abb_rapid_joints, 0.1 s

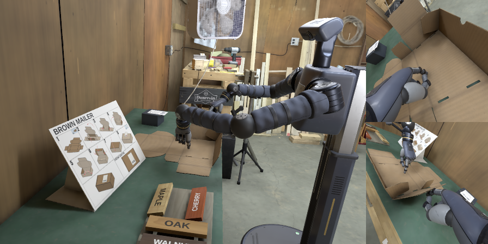R joints 23 65 -29 112 78 -50 -1, 496 -258 90, 3 22 -97, 83 54 15, 0, tips 33 78 94, 30 110 121, 5 40 64, -10 38 59, -22 37 55. L joints 67 20 -73 60 88 -70 -53, 609 83 23, -1 18 -98, -8 98 18, 0, tips 32 -78 95, 29 -109 122, 5 -40 64, -10 -37 59, -22 -37 55. Torso joints 693. Base. Camera 417 1315 579, 16 -94 -31, -98 -19 6
T_ROB_R: MoveAbsJ [22.5,64.7,-28.9,112.1,77.7,-49.7,-1.4], vmax, fine, tool0;
T_ROB_R: g_MoveTo 0.0;
T_ROB_R: Set_thumb [33.1,77.8,94.2];
T_ROB_R: Set_index [30.3,110.4,120.7];
T_ROB_R: Set_middle [5.2,40.1,63.5];
T_ROB_R: Set_ring [-9.7,37.9,59.1];
T_ROB_R: Set_little [-21.9,37.2,54.9];
T_ROB_L: MoveAbsJ [67.3,20.5,-72.8,60.2,88.0,-69.8,-52.7], vmax, fine, tool0;
T_ROB_L: g_MoveTo 0.0;
T_ROB_L: Set_thumb [32.4,-77.7,94.8];
T_ROB_L: Set_index [28.6,-109.3,121.7];
T_ROB_L: Set_middle [5.1,-40.1,64.4];
T_ROB_L: Set_ring [-10.2,-37.3,58.7];
T_ROB_L: Set_little [-22.1,-37.1,55.0];
Set_torso [692.8];
Set_base [0.0,0.0,0.0];

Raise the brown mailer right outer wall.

T_ROB_R: MoveAbsJ [27.2,66.5,-27.1,109.7,85.6,-55.3,-8.6], vmax, fine, tool0;
T_ROB_R: Set_thumb [33.1,77.8,94.1];
T_ROB_R: Set_index [29.3,109.4,121.7];
T_ROB_R: Set_middle [5.2,39.8,63.9];
T_ROB_R: Set_ring [-9.7,37.9,59.0];
T_ROB_R: Set_little [-21.5,37.3,55.1];
T_ROB_L: MoveAbsJ [67.4,18.6,-75.3,58.0,85.4,-70.5,-51.8], vmax, fine, tool0;
T_ROB_L: Set_thumb [32.3,-77.7,94.8];
T_ROB_L: Set_index [28.0,-101.7,124.1];
T_ROB_L: Set_middle [5.1,-40.1,64.3];
T_ROB_L: Set_ring [-10.2,-37.3,58.5];
T_ROB_L: Set_little [-21.6,-37.2,55.2];
Set_torso [691.7];
Set_base [0.1,0.0,0.0];
